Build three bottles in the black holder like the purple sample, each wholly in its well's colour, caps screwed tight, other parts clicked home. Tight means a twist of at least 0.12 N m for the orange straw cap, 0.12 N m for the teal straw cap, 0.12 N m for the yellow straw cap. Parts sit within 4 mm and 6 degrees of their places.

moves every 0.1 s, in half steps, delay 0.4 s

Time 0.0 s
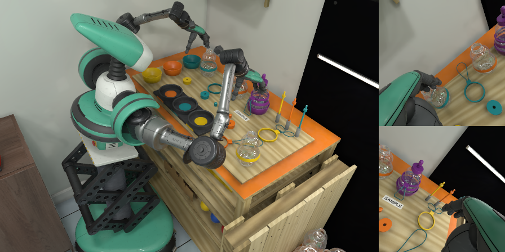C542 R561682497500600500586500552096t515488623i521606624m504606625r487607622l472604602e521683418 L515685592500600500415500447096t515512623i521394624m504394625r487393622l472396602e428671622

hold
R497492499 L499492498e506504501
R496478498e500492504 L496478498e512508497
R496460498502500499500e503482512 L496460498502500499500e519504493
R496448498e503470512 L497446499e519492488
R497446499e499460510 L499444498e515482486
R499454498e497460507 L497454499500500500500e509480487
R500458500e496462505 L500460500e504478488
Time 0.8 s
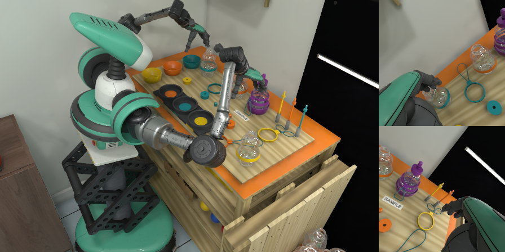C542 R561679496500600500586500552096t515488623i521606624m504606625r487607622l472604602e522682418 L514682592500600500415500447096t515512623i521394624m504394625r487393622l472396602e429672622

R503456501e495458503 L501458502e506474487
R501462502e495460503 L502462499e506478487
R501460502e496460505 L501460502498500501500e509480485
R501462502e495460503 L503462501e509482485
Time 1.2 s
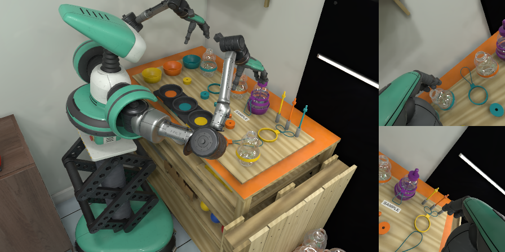C542 R560669496500600500586500552096t515488623i521606624m504606625r487607622l472604602e522675420 L514671592501600501415501447096t515512623i521394624m504394625r487393622l472396602e433669619

R503474501e492464498 L501474502e508490486
R503492501498500501500 L503492501e510508489
L503500501e507510493
R501504502 Le506510498
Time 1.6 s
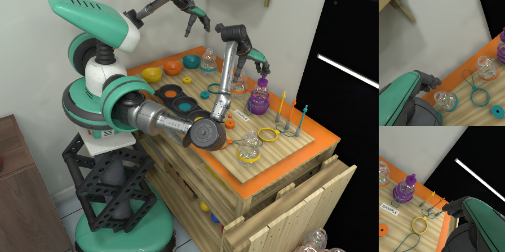C542 R561660496500600500586500551096t515488623i521606624m504606625r487607622l472604602e521667421 L514662592500600500415500447096t515512623i521394624m504394625r487393622l472396602e434664616

L501496502
hold
L497494499500500500500
B500497501
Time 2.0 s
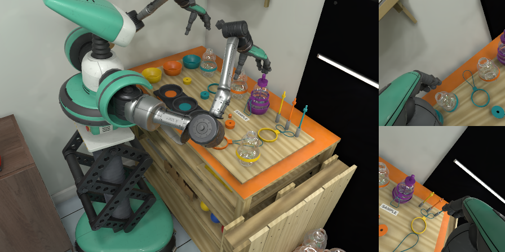C542 R561658496500600499586501551096t515488623i521606624m504606625r487607622l472604602e520663421 L515661592500600500415500447096t515512623i521394624m504394625r487393622l472396602e436664614

B499489503
B499477506
B498465508
B498456510
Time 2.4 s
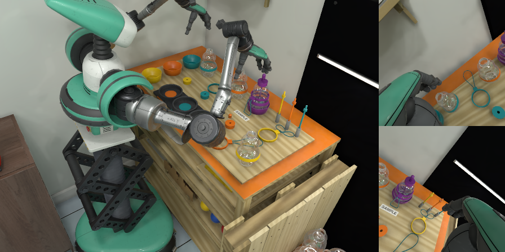C542 R561658497500600499586500551096t515488623i521606624m504606625r487607622l472604602e520663422 L515661592500600500415500447096t515512623i521394624m504394625r487393622l472396602e436664614

B498450512
B498448513
B498449513
B498453512
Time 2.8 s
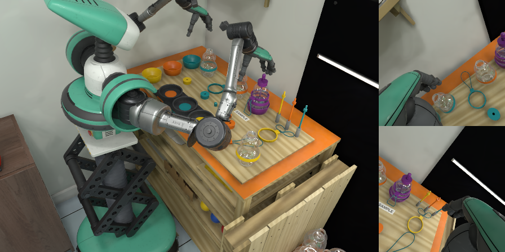C542 R566658491500600499585500553096t515488623i521606624m504606625r487607622l472604602e525663416 L517661586500600500416500446096t515512623i521394624m504394625r487393622l472396602e438664607

L498500504 B498460510
B499470508
B499482505
hold
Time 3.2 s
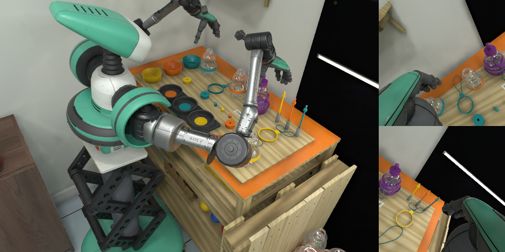C542 R577658477500600500583500556096t515488623i521606624m504606625r487607622l472604602e538663402 L525661570500600500418500443096t515512623i521394624m504394625r487393622l472396602e445664590

hold
hold
hold
hold
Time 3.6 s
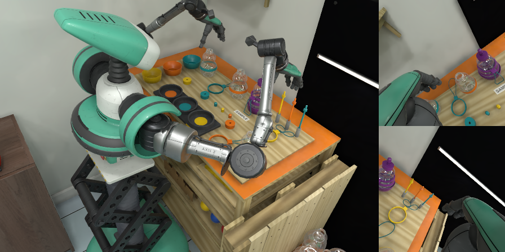C542 R583658470500600500582500558096t515488623i521606624m504606625r487607622l472604602e547663393 L529661562500600501419500441096t515512623i521394624m504394625r487393622l472396602e449664579

hold
hold
hold
hold
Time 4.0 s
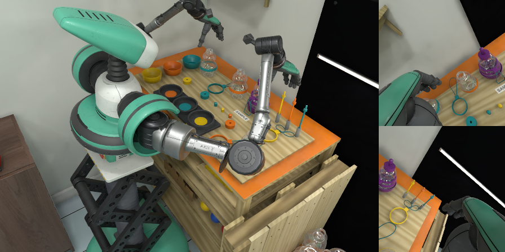C542 R581658472500600499582500558096t515488623i521606624m504606625r487607622l472604602e547663393 L528661564500600500419500441096t515512623i521394624m504394625r487393622l472396602e448664579

hold
hold
Le487482506
Le471458511
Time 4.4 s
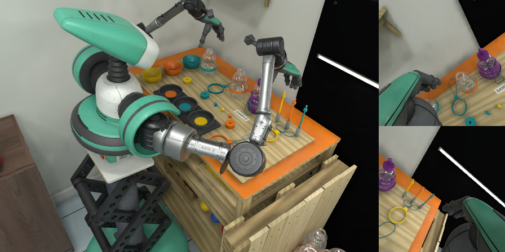C542 R582658471500600500582500558096t515488623i521606624m504606625r487607622l472604602e547663393 L529661563500600500419500441096t515512623i521394624m504394625r487393622l472396602e449664579

Le463444512
Le460438508
Re500500500 L499498498e462438503
Le464438499
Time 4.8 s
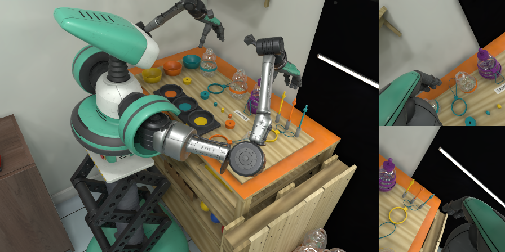C542 R582658471500600500582500558096t515488623i521606624m504606625r487607622l472604602e547663393 L529661563500600500419500441096t515512623i521394624m504394625r487393622l472396602e448663579

L500500500500500500500e466440495
L500498500e470440490
Le471442488
Le472444485
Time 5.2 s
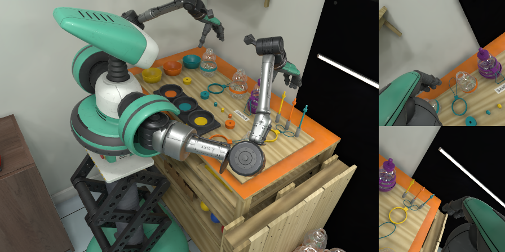C542 R582658471500600499582500558096t515488623i521606624m504606625r487607622l472604602e547663393 L529661563500600500419500441096t515512623i521394624m504394625r487393622l472396602e440651581

Le474444481
Le475446478
hold
hold
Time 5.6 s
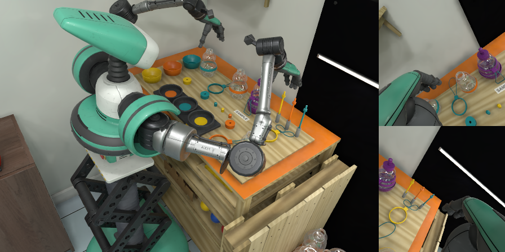C542 R582658471500600500582500558096t515488623i521606624m504606625r487607622l472604602e547663393 L529661563500600500419500441096t515512623i521394624m504394625r487393622l472396602e434639579

hold
L499500503
hold
hold
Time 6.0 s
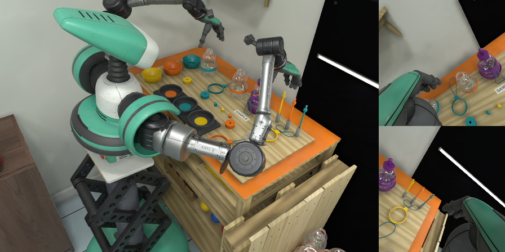C542 R582658471500600500582500558096t515488623i521606624m504606625r487607622l472604602e547663393 L529661563500600500419500441096t515512623i521394624m504394625r487393622l472396602e429629576

R498500501
R497500507504500502500
R492500517509500506500
R487500527516502511500e499498498
R480502539522502517500e498494497
R473500548528504522500e496498490
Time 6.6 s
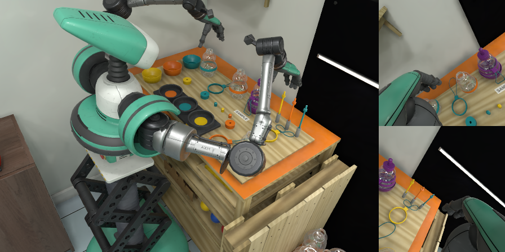C542 R582658471500600500582500558096t515488623i521606624m504606625r487607622l472604602e547663393 L529661563500600500419500441096t515512623i521394624m504394625r487393622l472396602e429630576

R467498556535504530500e498500497 Le498494497
R461492562540506537500e499500498
R453484568545508545500e498498497
R447476569547512556500e498498497
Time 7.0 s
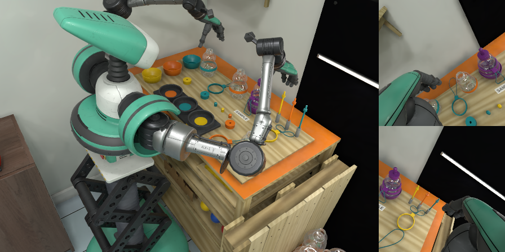C542 R579658477493599510582500557096t515488623i521606624m504606625r487607622l472604602e547663393 L529661563500600500419500441096t515512623i521394624m504394625r487393622l472396602e429629576

R445466570550514568500e496500490
R447452569552518579500e496500490
R452442563553520592500e496504490
R464426556551522603500e497498495
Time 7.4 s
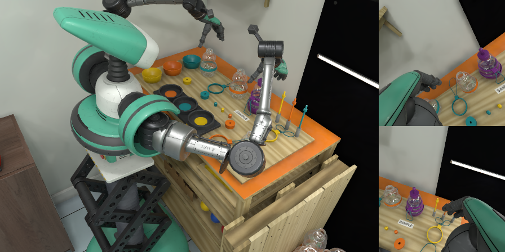C542 R571657490471589536584506554096t515488623i521606624m504606625r487607622l472604602e547663393 L529661563500600500419500441096t515512623i521394624m504394625r487393622l472396602e429629575

R482418547549524616500e496496493
R502414537548524626500e496496493 L499500498
R529420524546526637500e494504487
R560426512542526646500e495504489
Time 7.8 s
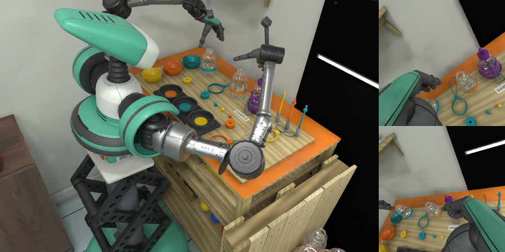C542 R559646505440546566580531551096t515488623i521606624m504606625r487607622l472604602e546663392 L529661563500600500419500441096t515512623i521394624m504394625r487393622l472396602e429629575

R588440501542524653500e495504489
R595452497542518658500e499500498
R568456500544506657500e501496502
R535462506546496655500
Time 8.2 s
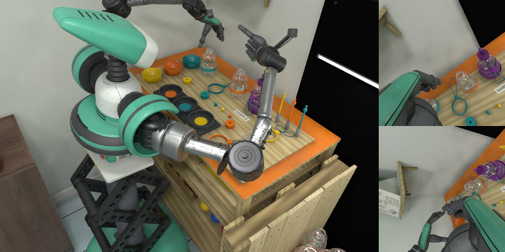C542 R559627514448469579544569557096t515488623i521606624m504606625r487607622l472604602e545662390 L529661563500600500419500441096t515512623i521394624m504394625r487393622l472396602e429629575

R517480513545490654500
R513506518540488654500
R516524518538490651500e510492524
R522526512536496643500e508480521
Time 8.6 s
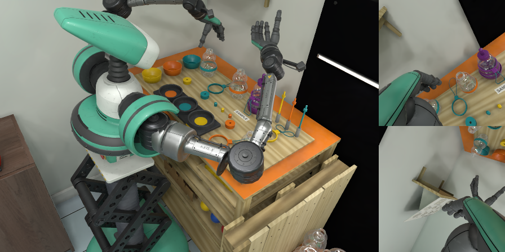C542 R578614514521426565475560576096t515488623i521606624m504606625r487607622l472604602e545662390 L529661563500600500419500441096t515512623i521394624m504394625r487393622l472396602e429629575

R522530505531504636500e508474524
R511540503524510629500e508476524
R494552502519514620500e508480524
R495558492512522609500e506478520
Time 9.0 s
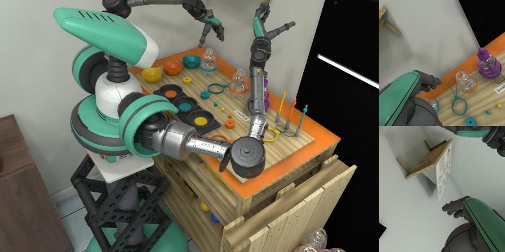C542 R584615516580468550443485581096t515488623i521606624m504606625r487607622l472604602e547661394 L529661563500600500419500441096t515512623i521394624m504394625r487393622l472396602e429629575

R500564477500528594500e502478515 Le499496498
R501562464492532581500e500480512
R492564460486530572500e500482512
R480552461487530565500e500482512
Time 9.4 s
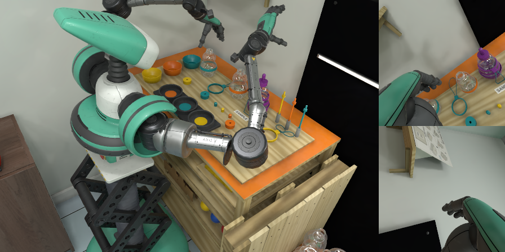C542 R587624517584530546481437575096t515488623i521606624m504606625r487607622l472604602e548656399 L529661563500600500419500441096t515512623i521394624m504394625r487393622l472396602e429629575

R470548460485528559500e499482510
R464542461484524553500e500486512
R464532461481522545500e500486512
R463524464482520539500e499484510
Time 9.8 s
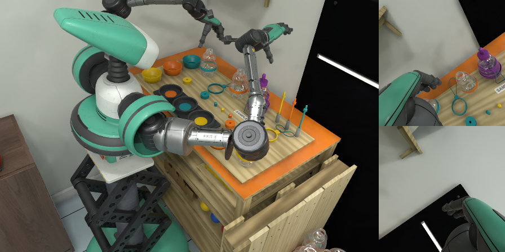C542 R585639511557576532537442573096t515488623i521606624m504606625r487607622l472604602e549652401 L529661563500600500419500441096t515512623i521394624m504394625r487393622l472396602e429629575

R465520467484516531500
R470514471485512526500
R476510477488510522500
R482506483491508515500
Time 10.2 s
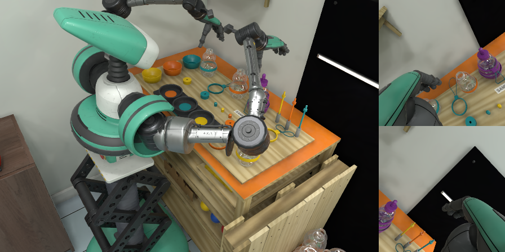C542 R577650502523596514570474566096t515488623i521606624m504606625r487607622l472604602e549649403 L529661563500600500419500441096t515512623i521394624m504394625r487393622l472396602e429628575

R488504489494506509500
hold
hold
hold
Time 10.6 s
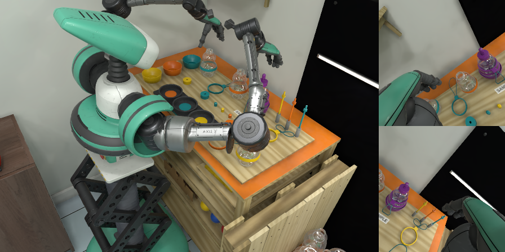C542 R571654496506600504579493561096t515488623i521606624m504606625r487607622l472604602e549648404 L529661563500600500419500441096t515512623i521394624m504394625r487393622l472396602e429629575

Lt500501500i500498500
Lt500507497i500492496m500495498r500498499
Lt498514492i500486492m500487492r500491495l500495497
Lt500519488i500481487m500484489r500488492l499491494
Lt500516488i500482486m500485489r500481486l498484486
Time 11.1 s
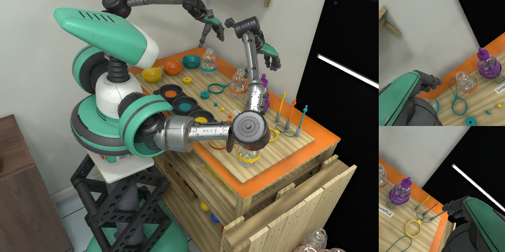C542 R569654494500600500581500558096t515488623i521606624m504606625r487607622l472604602e549647405 L529661563500600500419500441096t515512623i521394624m504394625r487393622l472396602e429629575

Lt501510491m500491493l498484485
Li500494494m500493494r500490492
Lt500502497
Ll499497497
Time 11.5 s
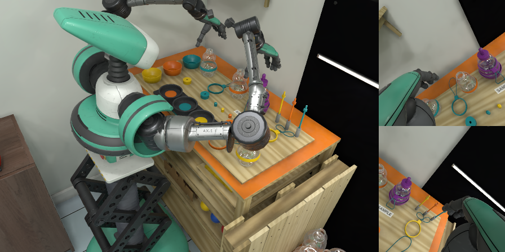C542 R569654494500600500581500558096t515488623i521606624m504606625r487607622l472604602e549647405 L529661563500600500419500441096t515529614i521379616m504379616r487383615l471389598e429629575

Lm500499499
Ri501500500r500492501l500498501
Ri502500500m501500500r500462496l502480507
Ri502500500m502500500r502438471l505449498
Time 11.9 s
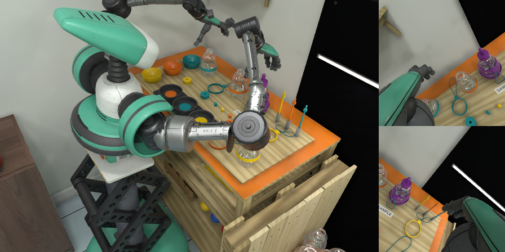C542 R569654494500600500581500558096t515488623i521606624m504606625r487607622l472604602e549647405 L529661563500600500419500441096t515536606i521370607m504370609r487370605l470376585e429629575

Rr502449450l507439471
Rr503477453l505461452
Rl502488465
Rl500501484
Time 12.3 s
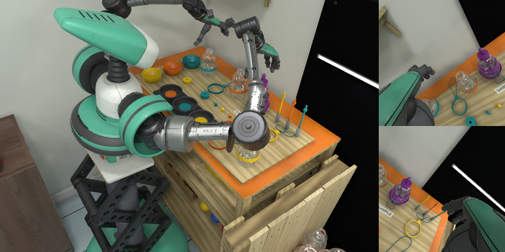C542 R569654494500600500581500558096t515488623i523605624m505606625r487578620l473590608e549647405 L529661563500600500419500441096t515537606i521370607m504370608r487369605l469375583e429629575

Rr500500498
Rr500500499l500501497 L497506511500498500500t500495505i500506505m500505504r500505504l501504505
L494518528500494500500
L490534551500488500500i500506505m500505504r500505504l501503504
